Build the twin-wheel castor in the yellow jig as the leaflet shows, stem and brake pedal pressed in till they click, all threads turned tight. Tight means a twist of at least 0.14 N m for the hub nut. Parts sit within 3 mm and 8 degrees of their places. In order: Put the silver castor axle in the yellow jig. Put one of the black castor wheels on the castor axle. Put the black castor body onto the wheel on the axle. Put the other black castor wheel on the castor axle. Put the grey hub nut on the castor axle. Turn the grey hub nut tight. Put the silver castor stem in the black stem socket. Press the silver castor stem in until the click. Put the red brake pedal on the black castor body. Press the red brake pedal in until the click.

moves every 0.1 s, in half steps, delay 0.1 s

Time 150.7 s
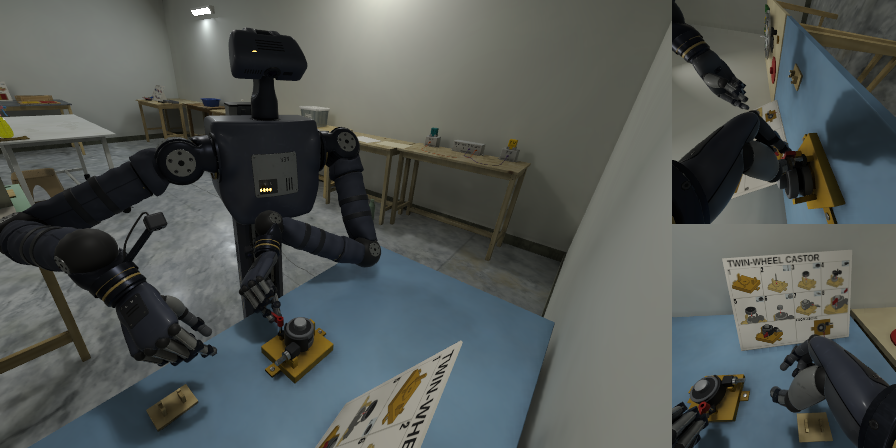C526 R452600339553579530550500413016t515525624i515569626m507543574r490540566l478539560e346580385 L471619375553570452558512581000t515466624i517450625m507455566r490458560l479459554e532614441

Le532448454
Lt501492498e528446456
Le519460469
hold
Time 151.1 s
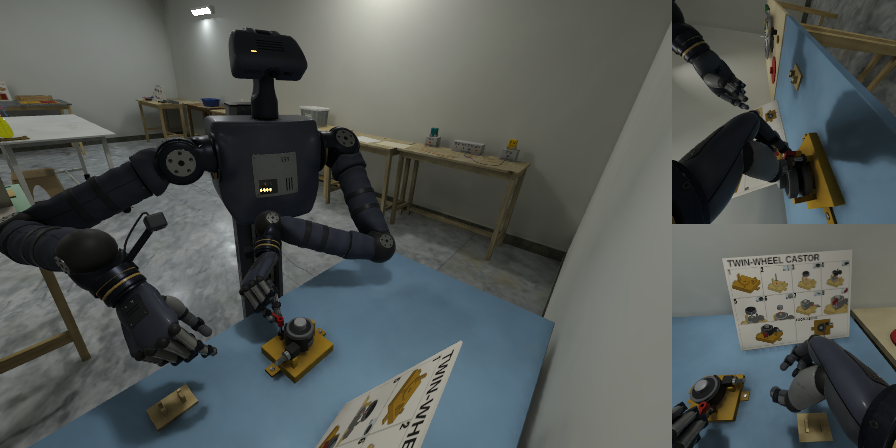C526 R452600339553579530550500413016t515525624i515569626m507543574r490540566l478539560e346580385 L472619375553570452558512581000t514466624i517450625m507455566r490458560l479459554e537603432

hold
L500502500
L500504500501502503500
L500506500
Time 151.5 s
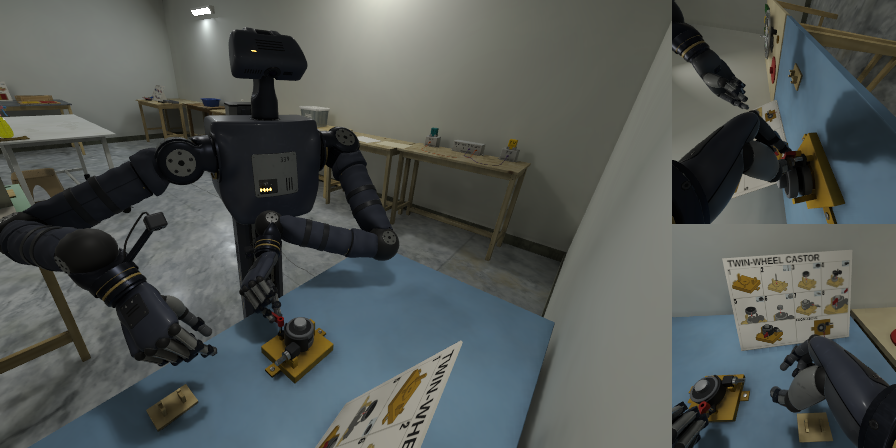C526 R452600339553579530550500413016t515525624i515569626m507543574r490540566l478539560e346580385 L471619375553570452558512581000t514466624i517450625m507455566r490458560l479459554e538603432

hold
L500504500
hold
L500504500
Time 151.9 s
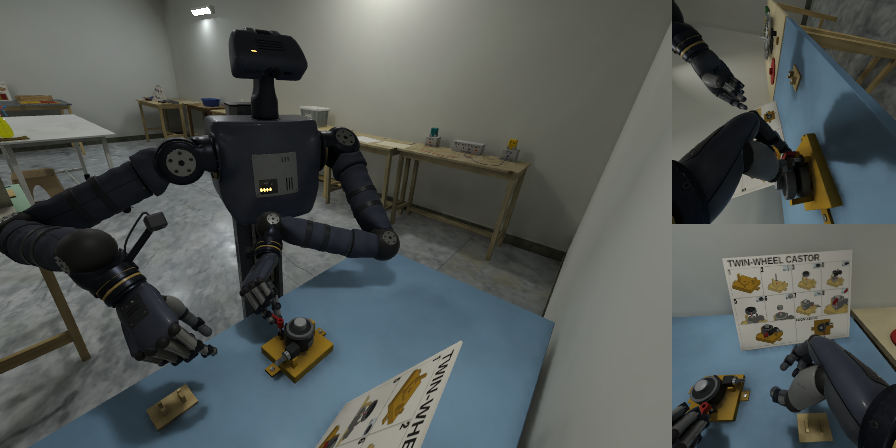C526 R452600339553579530550500413016t515525624i515569626m507543574r490540566l478539560e346580385 L471620375552571452558512580000t514466624i517450625m507455566r490458560l479459554e538603433

L502504501
L502504501
L500504500
L500504500
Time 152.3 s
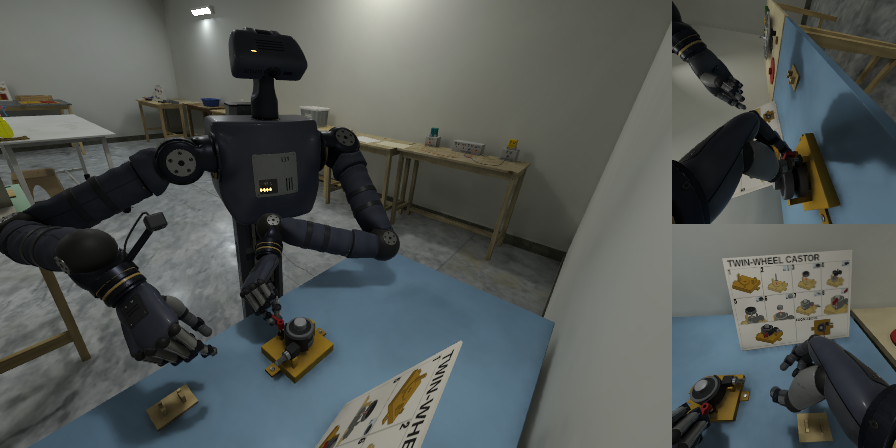C526 R452600339553579530550500413016t515525624i515569626m507543574r490540566l478539560e346580385 L471621375552571452558512580000t514466624i517450625m507455566r490458560l479459554e538604433

hold
hold
hold
L500504500500498500500
L500510500498496499500
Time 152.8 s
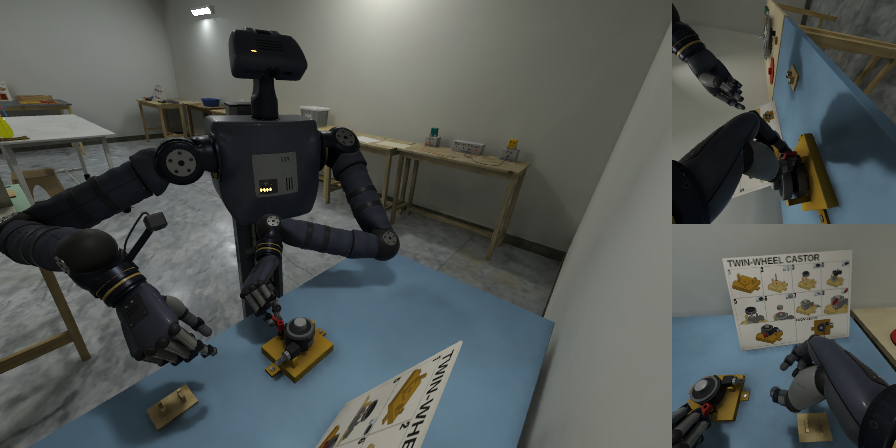C526 R452600339553579530550500413016t515525624i515569626m507543574r490540566l478539560e346580385 L472622375552571452558512581000t514466624i517450625m507455566r490458560l479459554e538604433

L498510499
L500506500500498500500
L500504500
hold
